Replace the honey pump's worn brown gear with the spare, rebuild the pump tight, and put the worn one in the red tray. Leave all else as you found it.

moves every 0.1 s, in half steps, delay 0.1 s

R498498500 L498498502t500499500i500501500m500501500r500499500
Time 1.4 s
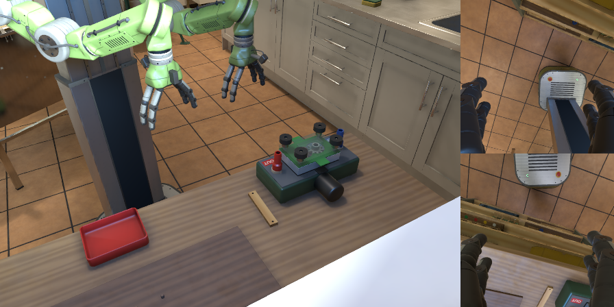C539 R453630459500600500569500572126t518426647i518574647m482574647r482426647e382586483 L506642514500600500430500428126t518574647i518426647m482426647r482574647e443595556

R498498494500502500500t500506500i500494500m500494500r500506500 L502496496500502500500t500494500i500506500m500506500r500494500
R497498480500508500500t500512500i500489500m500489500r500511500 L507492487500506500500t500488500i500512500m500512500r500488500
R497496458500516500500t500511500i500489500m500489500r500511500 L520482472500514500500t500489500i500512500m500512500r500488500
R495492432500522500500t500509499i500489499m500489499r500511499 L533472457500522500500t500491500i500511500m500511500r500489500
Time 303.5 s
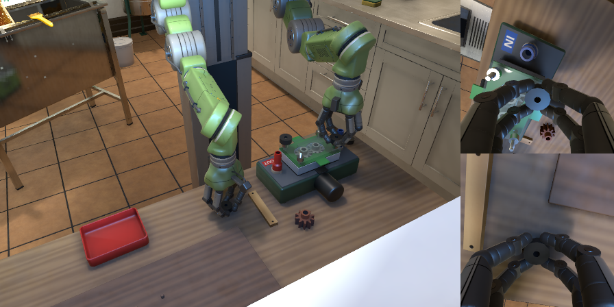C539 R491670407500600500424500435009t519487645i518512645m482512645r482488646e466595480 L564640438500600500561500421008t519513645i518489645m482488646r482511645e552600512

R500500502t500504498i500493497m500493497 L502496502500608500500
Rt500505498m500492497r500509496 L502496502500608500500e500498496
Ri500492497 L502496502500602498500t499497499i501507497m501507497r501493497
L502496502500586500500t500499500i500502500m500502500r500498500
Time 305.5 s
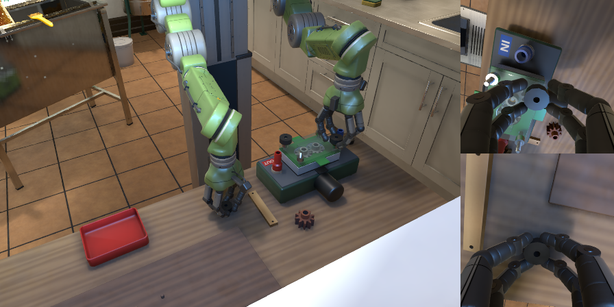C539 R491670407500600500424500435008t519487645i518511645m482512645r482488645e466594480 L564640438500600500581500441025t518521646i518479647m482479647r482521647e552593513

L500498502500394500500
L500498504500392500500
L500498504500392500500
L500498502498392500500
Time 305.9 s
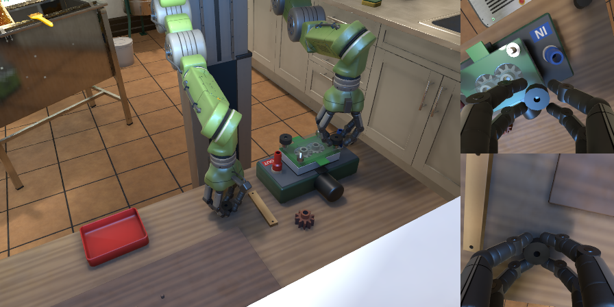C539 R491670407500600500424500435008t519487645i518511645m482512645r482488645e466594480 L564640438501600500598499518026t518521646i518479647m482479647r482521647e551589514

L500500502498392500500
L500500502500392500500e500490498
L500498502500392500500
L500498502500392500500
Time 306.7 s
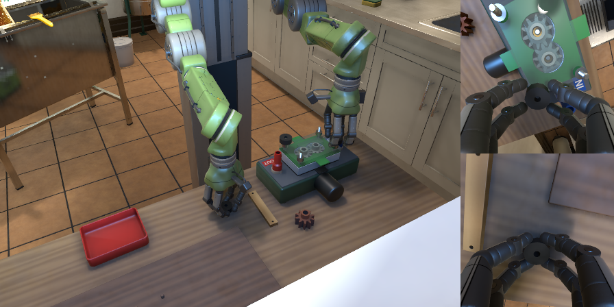C539 R491670407500600500424500435008t519487645i518511645m482512645r482488645e466594480 L564640438500600500478500597026t518521646i518479647m482479647r482521647e551582515

L500498502498392500500e500502498
L500498502498392500500e500500498
R500498502 L500500502500392500500e500500498
L498500504500392500500t500498500i500503500m500503500r500497500e500500498
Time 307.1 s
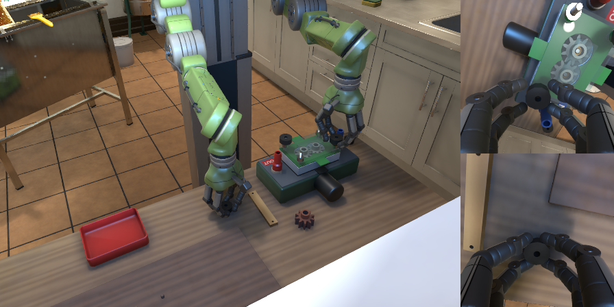C539 R491670407500600500424500435008t519487645i518511645m482512645r482488645e466594480 L564640438500600500414500551026t518521646i518479647m482479647r482521647e551583515

L498498502500392500500t500496500i500505500m500505500r500495500e500500498
L500498502498396500500t500496500m500506500r500495500
L500498502498410500500t500496500i500505500m500506500r500495500e500498498
Re500500498 L500498504500430500500t500496500i500504500r500496500e500506498
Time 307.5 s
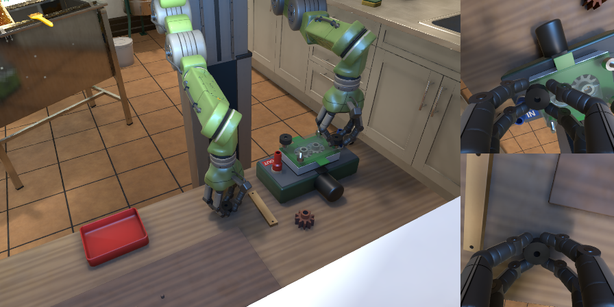C539 R491670407500600500424500435008t519487645i518511645m482512645r482488645e466594480 L564640438500600500403500476018t518517646i518483647m482484647r482517647e551582515

L500498504500462500500t500498500i500504499m500504499r500496499
L500498502500486500500t500495498i500508497m500509496r500492497
Lt500491496i500512495m500514494r500488495
hold
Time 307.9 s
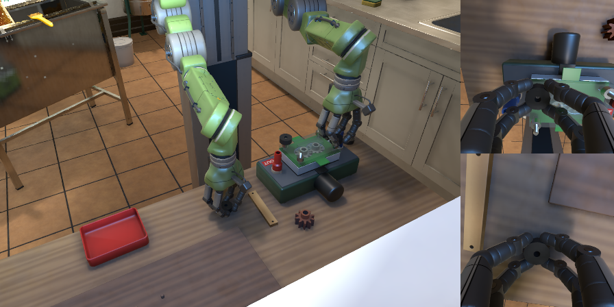C539 R491670407500600500424500435008t519487645i518511645m482512645r482488645e466594480 L564640438500600500412500452012t518515646i518488646m482487646r482513646e551583515

L500498502500506500500t500491497i500511496m500513495r500489496
L500498502500528500500
L500498502500554500500
L500498502500580500500m500512495r500489496
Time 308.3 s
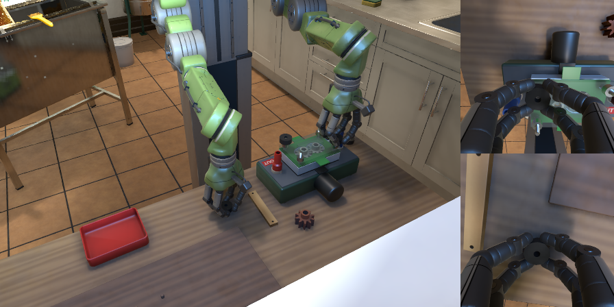C539 R491670407500600500424500435008t519487645i518511645m482512645r482488645e466594480 L564640438500600500406500465008t519514646i518489645m482488646r482511646e551583514

Rt499506497i501492497m501491496r501511495 L500498502500600500500
L500498502500608500500
L500498502500608500500
L500498502500608500500
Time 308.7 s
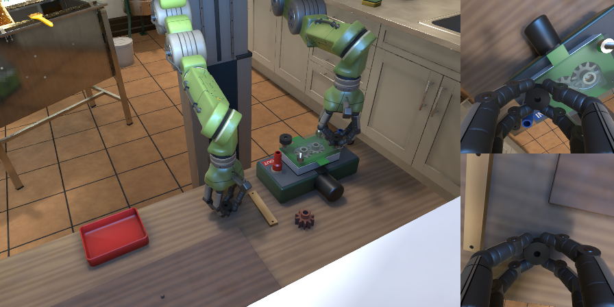C539 R491670407500600500424500435008t518487645i518512645m482512646r482489645e466594480 L564640438500600500407500537008t519514646i518489645m482488646r482511646e551587514

L500498502500608500500
L500498502500608500500
L500498504500608500500
L500498504500608500500
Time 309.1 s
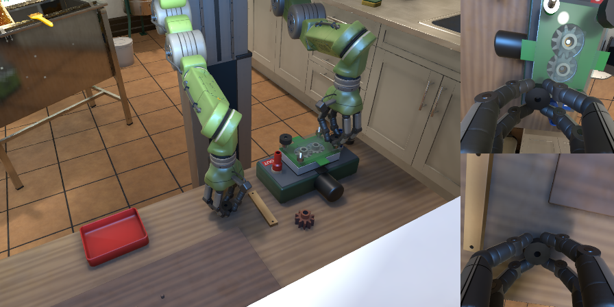C539 R491670407500600500424500435008t518487645i518512645m482512646r482489645e466594480 L564640438500600500463500593008t519514646i518489645m482489646r482511646e552590514

L500498504500608500500
L500498504500608500500
L500498504500608500500
L500498504500608498500
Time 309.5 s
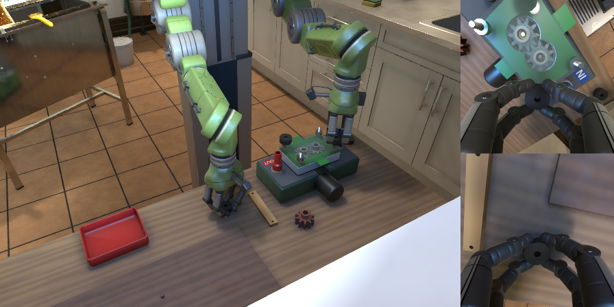C539 R491670407500600500424500435008t518487645i518512645m482512646r482489645e466594480 L564640438500600500541500591008t519513646i518489646m482489646r482511646e552593513

L500498504500608498500
L500498504502608500500
L500498504502608500500
L500498504500608500500
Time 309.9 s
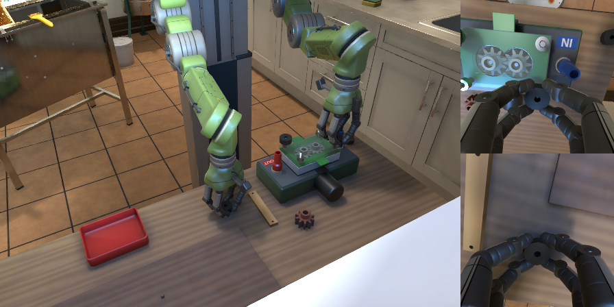C539 R491670407500600500424500435008t518487645i518512645m482512646r482489645e466594480 L564640438500600500594500533008t519513646i518489646m482489646r482510646e552596512

L500498504500608500500
L502498504500608500500
L502498504500608500500
L502498504500608500500
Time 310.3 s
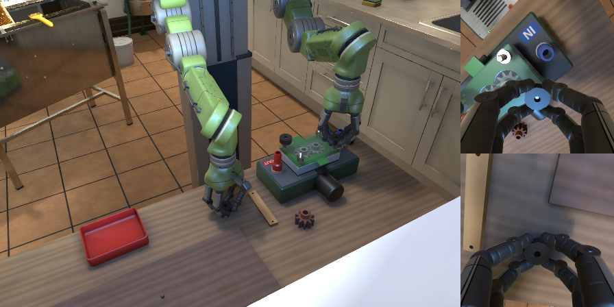C539 R491670407500600500424500435008t518487645i518512645m482512646r482489645e466594480 L564640438500600500589500454008t519513646i518489646m482489646r482510646e552599512

L502498504500608500500e500502498
L502498504500608500500
L502498504500608500500e500500498
L502498502500608500500
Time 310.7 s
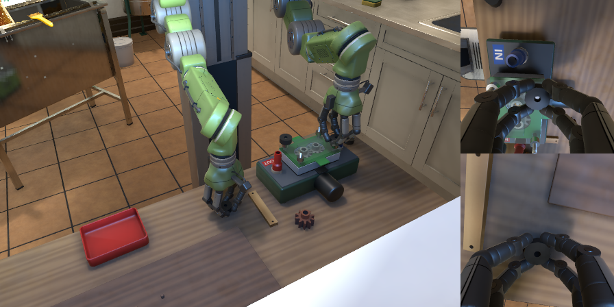C539 R491670407500600500424500435008t518487645i518512645m482512646r482489645e466594480 L564640438500600500528500404008t519513646i518489646m482489646r482511646e552600511

L502498502500604500500t500492497i500511495
L502498502498590500500t500496498i500506497m500507497r500494497
L502498502498570500500t500502500i500497500m500498500r500503500
L502498502500538500500t499507501i500491501m500491501r500510501
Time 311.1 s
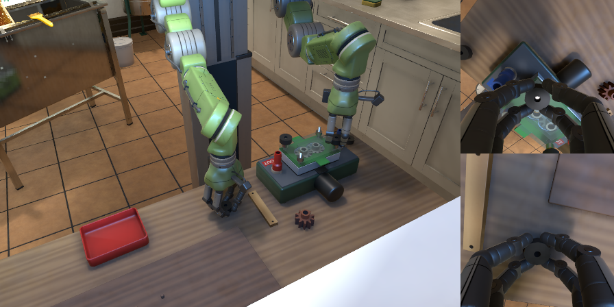C539 R491670407500600500424500435008t518487645i518512645m482512646r482489645e467593480 L564640438500600500458500409009t519513646i518489645m482489646r482511646e552603511

L502498502500512500500t499508501i500490501m500490501r500510501
Lt499507501i500490501m500490501r500510501
Lt500503500i500496500m500495500r500505500
Li500499500m500499500r500501500
